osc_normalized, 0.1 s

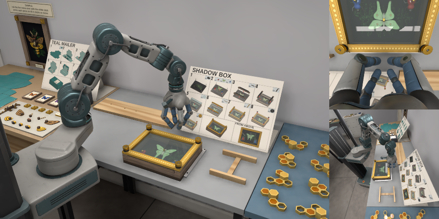R 564 -103 95, 0 0 -100, 50 86 0, 31, tips 0 -25 157, 25 0 158, 0 25 157, -25 0 157. Base. Camera -344 -940 846, 62 62 -48, 69 -72 -4

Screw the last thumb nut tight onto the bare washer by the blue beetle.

[-0.069, -0.016, 0.008, 0.000, 0.000, 0.000, 0.53, 0.000, -0.039, 0.001, 0.040, 0.000, -0.006, 0.000, 0.040, -0.001, -0.038, 0.000, 0.000, 0.000, 0.000, 0.000]
